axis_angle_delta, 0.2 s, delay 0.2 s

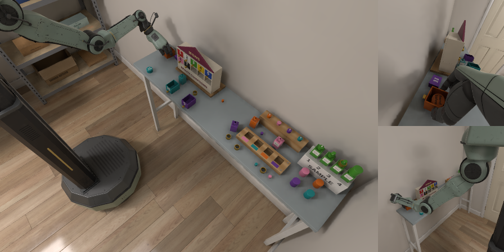R 767 -19 36, 37 -6 -93, -17 -99 0, 27, tips 20 24 149, 20 87 150, 8 53 83, -14 48 74. Base. Camera 31 -1012 1008, 37 41 -83, 72 -69 -2

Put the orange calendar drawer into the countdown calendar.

position: -0.6 -0.4 2.1; rotation: 0.00 0.01 1.00 4.4; gripper: 1.2; thumb: 0.1 1.6 -0.2; index: 0.2 -1.6 -0.3; middle: 0.0 0.0 -0.5; ring: 0.0 0.1 -0.4
base: 0.0 0.0 0.0
